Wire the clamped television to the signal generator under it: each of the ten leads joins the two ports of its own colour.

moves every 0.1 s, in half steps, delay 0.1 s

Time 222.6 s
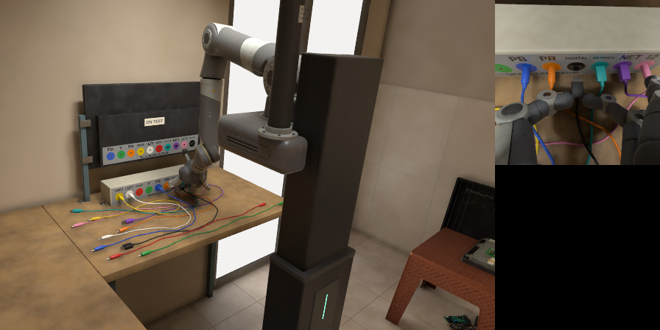C518 R444653621460574555580498560012t500482659i530608670m500517661r470613667e476503588

Rt500513492i500508494m500480489r500507494
Ri500519486r500509492
Rr500513490
Ri500513490r500509492
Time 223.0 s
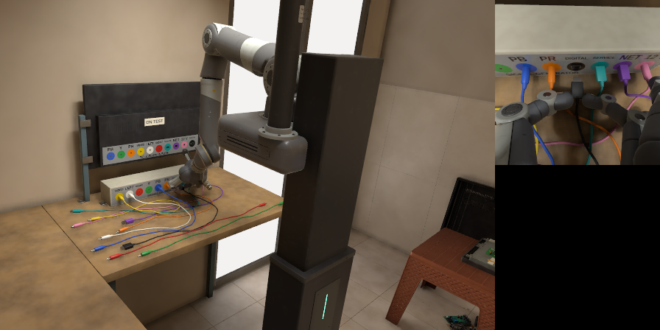C518 R444653621460574555580498560012t500482659i530617663m500517661r470619662e476503588

Ri500506495
hold
hold
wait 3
R495496508498496499500
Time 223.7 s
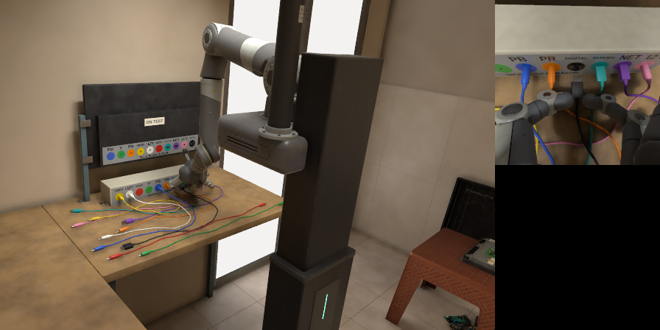C518 R444653621460574555580498560012t500482659i530626655m500517661r470626656e476503588

R487490516497492501500e501490498
R487492516e499490497
R491498511e498500499
R493500507e498500499
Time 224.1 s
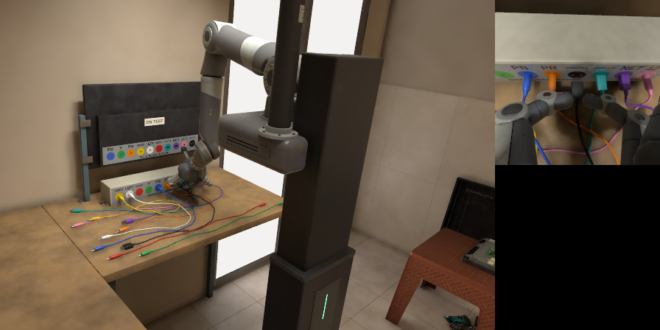C518 R442652623458574552578499563012t500482659i530626655m500517661r470626656e477501587

R495500508e498500499
R496500507e498502499
R496500507e498500499
hold
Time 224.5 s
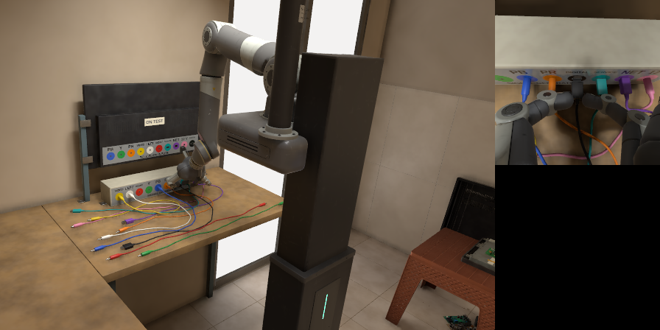C518 R441652625458575552578499563012t500482659i530626655m500517661r470626656e476502587

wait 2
R498500503
R499502502502500501500
R499504502510498507500
R500504500519496515500
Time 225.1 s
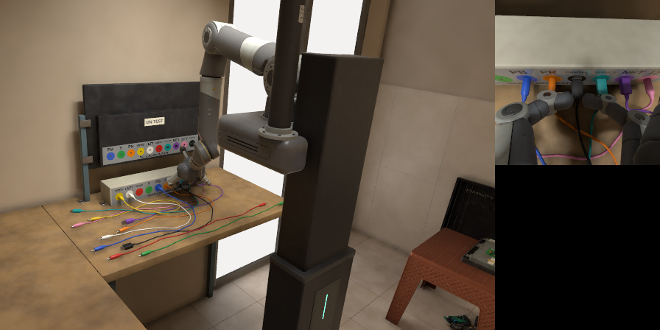C518 R441652625458573553577499563012t500482659i530626655m500517661r470626656e476502587

R500504500523496520500
R499504502523496520500
R499502502523496520500
R500502500522496521500
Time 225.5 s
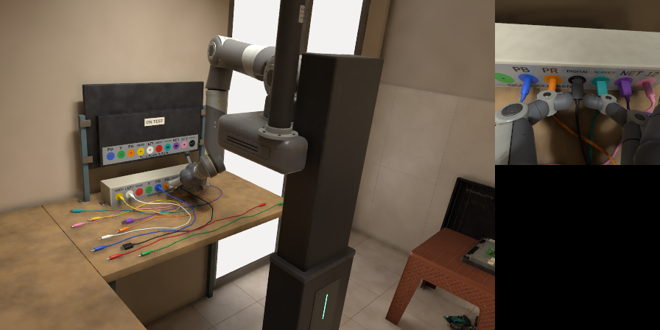C518 R441652625447557563576498565012t500482658i530626655m500517661r470626656e481513592

R500504500522494521500
R500502500521494519500
R499502502514498512500
hold
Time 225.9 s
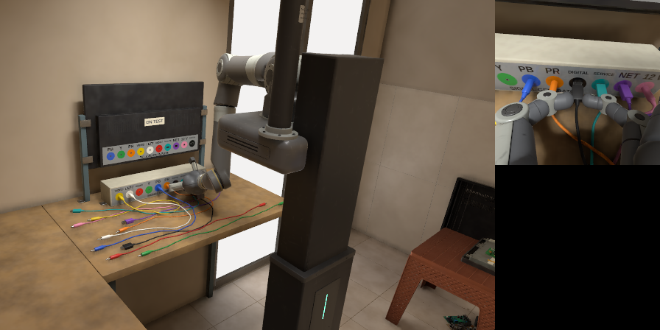C518 R441652624439539568574498567012t500482658i530626655m500517661r470626655e488527596

R499500502501498503500
hold
hold
R494500506
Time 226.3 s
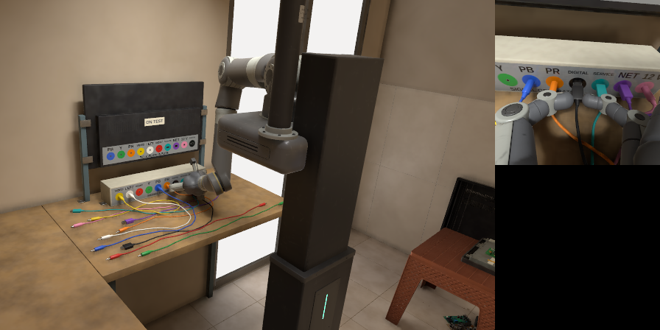C518 R441652624438537569574499567012t500482658i530626655m500517661r470626655e490530596

R491500511
R486500515
R484500518
R482500520498498503500e489496495
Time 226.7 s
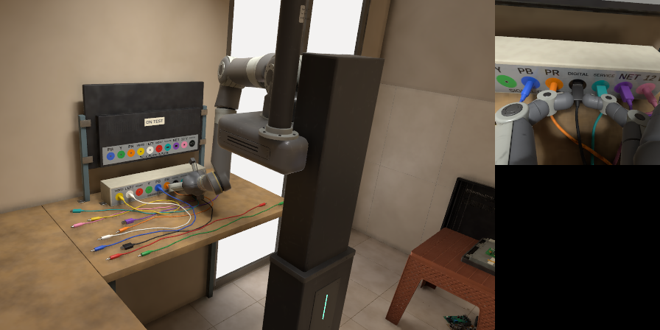C518 R440652626438538569574499567012t500482658i530626655m500517661r470626655e490529596

R485500516495498504500
R487502516499500502500
R487504516502500497500
hold
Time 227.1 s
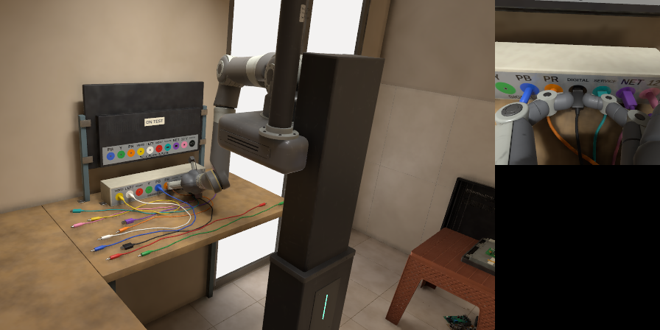C518 R438652627437538568574502568012t500482658i530626655m500517661r470626655e489529596

hold
R496502507
R499500502
R504500498
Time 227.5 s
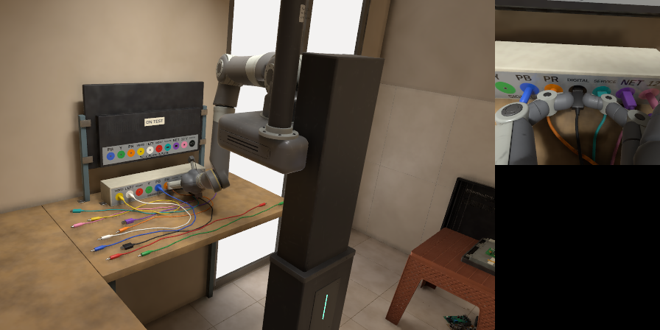C518 R438652627437538568574501568012t500482658i530626655m500517661r470627655e488528596

R506500494
R510500488
R515498484
R516496482496500495500
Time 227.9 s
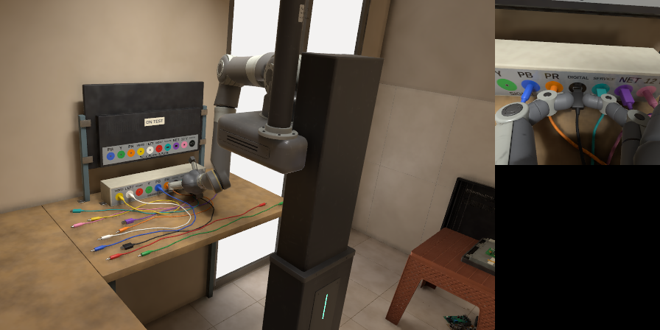C518 R440651625438538568574500568012t500482658i530626655m500517661r470626655e490528596

R516492482492500490500
R509494489493498493500
hold
hold
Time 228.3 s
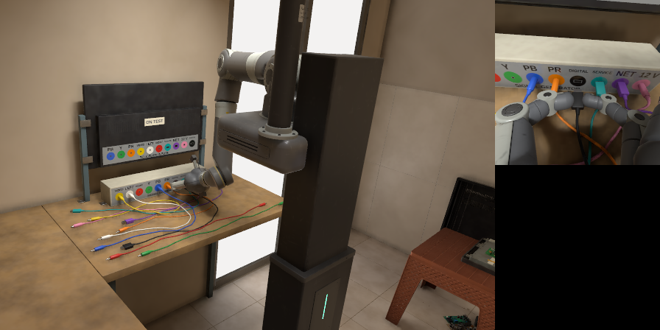C518 R443650622439544566573500568012t500482658i530626655m500517661r470626655e489523596

R500500500
R502498497500502500500
R513488494499504497500e496484499
R526476493498508496500
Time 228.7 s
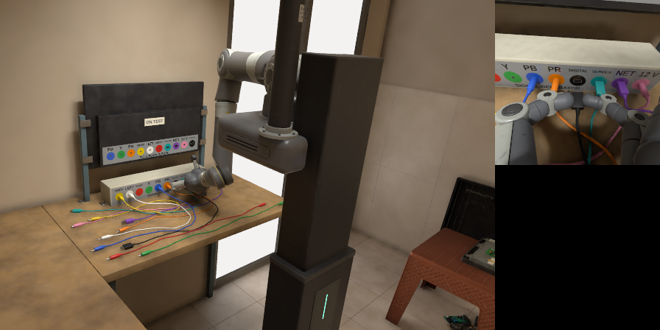C518 R443650622440544566574499567012t500482658i530626655m500517661r470626655e489523596

R539474499497518493500
R552480508495528490500
R559486515494532491500
R566492519494534491500e514476504
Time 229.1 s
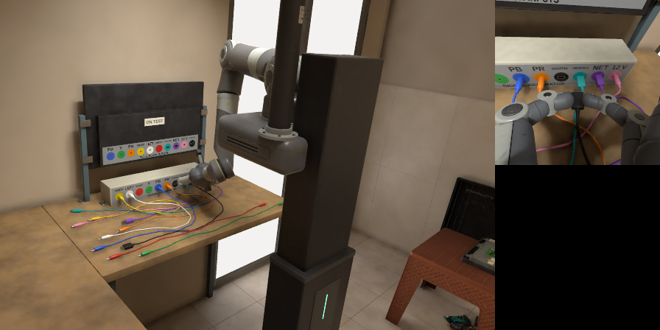C518 R453645623454550573583497555012t500482658i530626655m500517661r470626655e491516597

R573498524492534490500e511476502
R577502524492534490500
R582508525492532490500
R586512525491532492500
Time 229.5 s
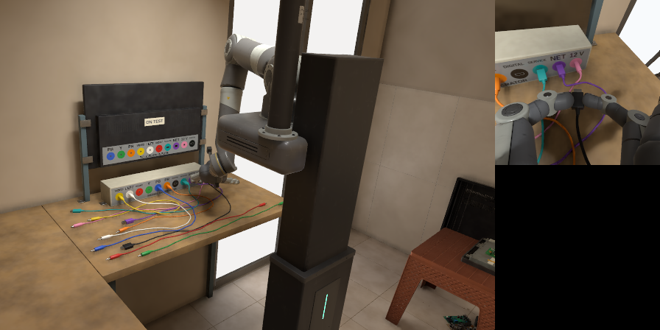C518 R471645628477557579594493532012t500482658i530626655m500517661r470626655e494511598

R588518526489534491500
R589522525489534491500
R581526522490532493500
R575532520489532495500
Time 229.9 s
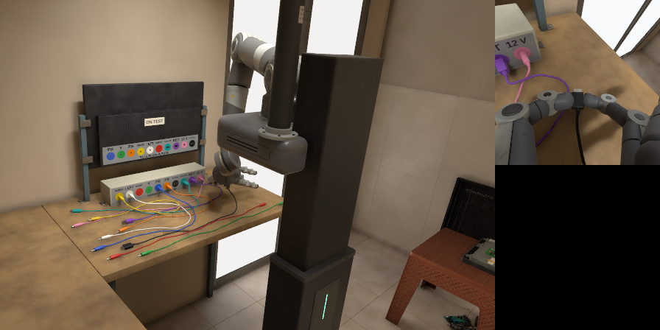C518 R491650634501563577599489508012t500482658i530626655m500517661r470626655e500509600

R560536518489530495500
R542538513492524495500
R524534506493516496500
R512526503
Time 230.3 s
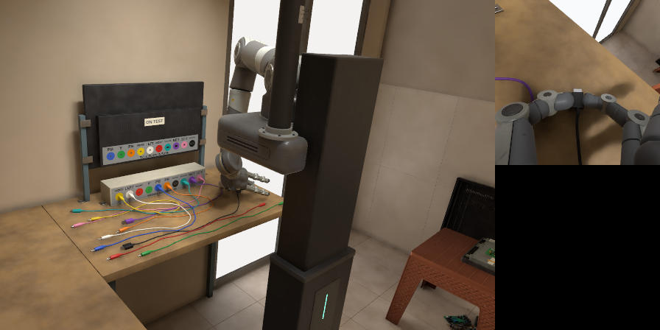C518 R503658637518568571598485489012t500482658i530626655m500517661r470626655e503513601

R504516501
R503508499
hold
hold
R501504498500500500500
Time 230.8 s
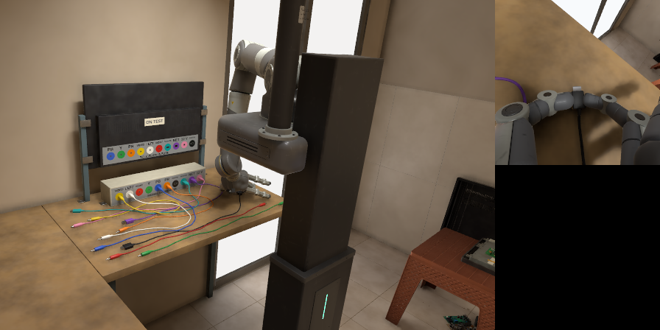C518 R504660637519569570598485487012t500482658i530626655m500518662r470626655e503515601

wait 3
Rt500509495m500485492
Rt500503499m500495498
Rt500499500m500501500
Rt500497500m500502500
Rt500496500m500504500
Rt500495500m500505500
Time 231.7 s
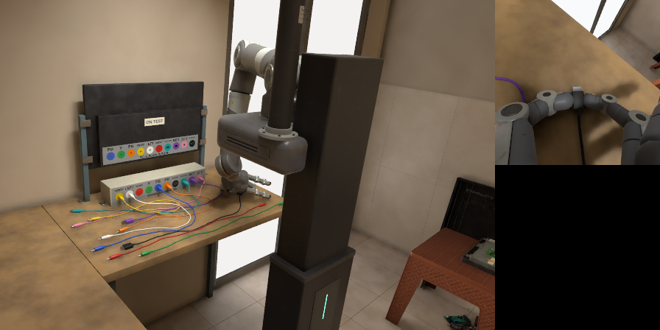C518 R504660637520569570598485487015t500481658i530626655m500519661r470626655e503515601

Rt500492500i500499501m500508499r500499501
Rt500491501m500506499
Rt500491501m500503499
Rt500492501i500499501r500499501
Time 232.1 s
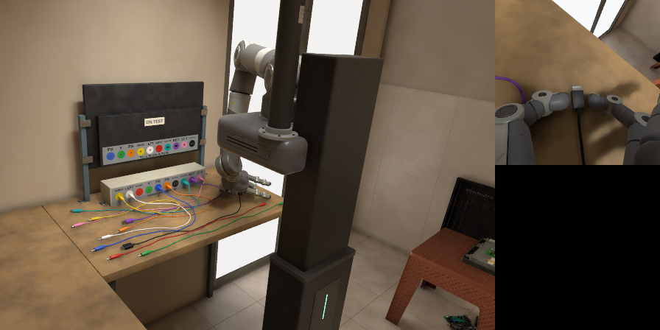C518 R505660637520569570598485487028t500475657i530626656m500526660r470625656e503516601

Rm500499500
Rt500495502m500499500
R498500499
R497498493496500499500
R497496491492502502500t500498502
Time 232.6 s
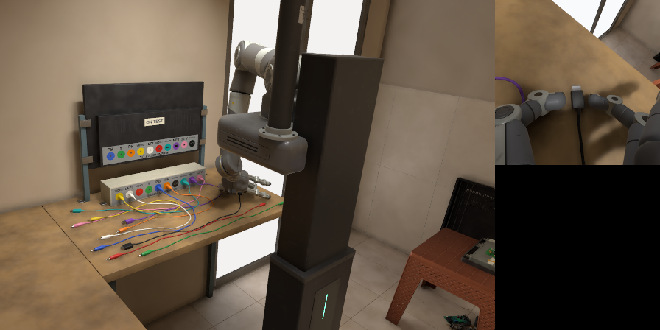C518 R505660637519569570598485487031t500471657i530625657m500526660r470625657e503515601

R498498489492502502500t500499502
R498498489493500500500t500502501
R497498493496500499500t500503500
R498500499497500501500t500503499
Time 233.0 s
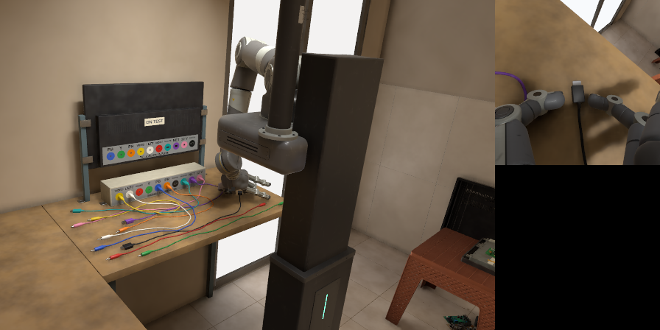C518 R504660634519573566598485487033t500469659i530625657m500525660r470625657e504512601

R500500500
Rt500502499
R501500498500498500500t500505500m500495500
R505506496501490498500
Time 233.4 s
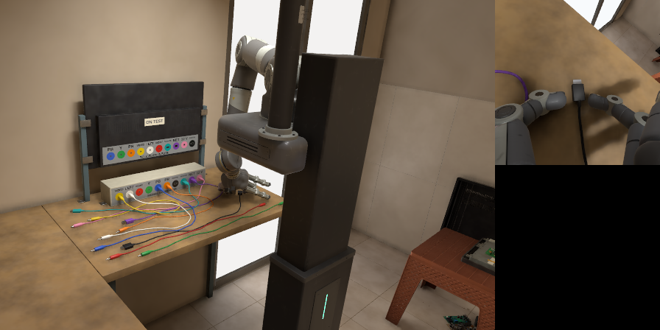C518 R504660634519574565598485487030t500472658i530625657m500525660r470625657e504512601

R510510492501482498500t500504500m500495500
Rt500503500m500495500
R507506497500496500500t500503500m500495500
Rm500495500
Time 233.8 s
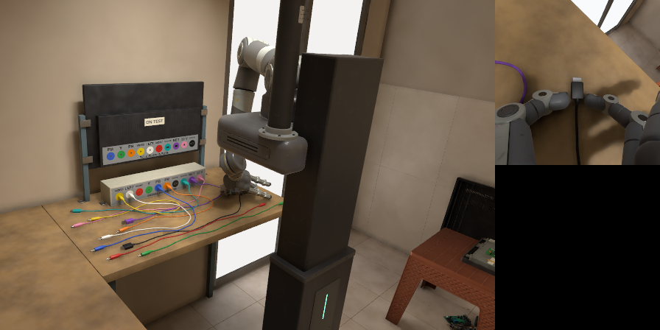C518 R505660633514573567599485496020t500476658i530625657m500520660r470625657e506513602

Rt500503500m500495500
Rt500504500m500501500
Rt500499500m500499499
Rt500502499i500498501m500495497r500497502
R503504499i500497502m500493497r500496504
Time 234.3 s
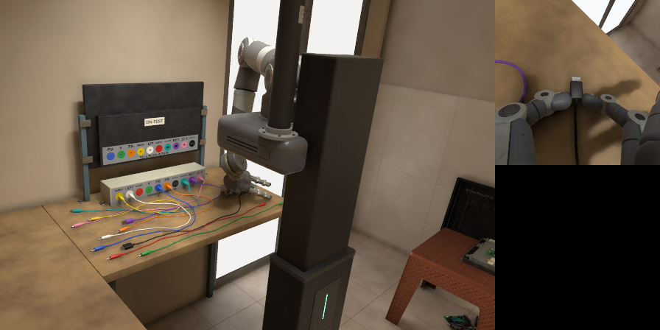C518 R505661633513573567599485497015t500479657i530625657m500517660r470625657e506513602

R503496499i500497502m500494498r500496504
R501490498i500496503r500496504
R500482500500500500500t500503499i500496503m500494498r500498502
R500480500t500504498i500496503r500499501
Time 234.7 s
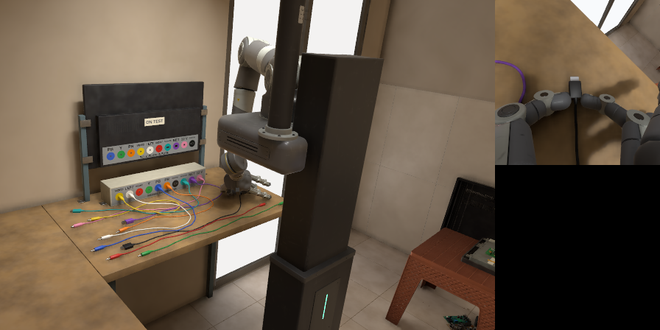C518 R505660633514573567599485496013t500478657i530621660m500515660r470621661e506512602

R502488501t500505498i500496503m500493497r500498501
R500496500t500506498i500496503m500492496r500497502
Ri500496504m500491495r500497502
Rt500507497i500495504m500490495r500493505
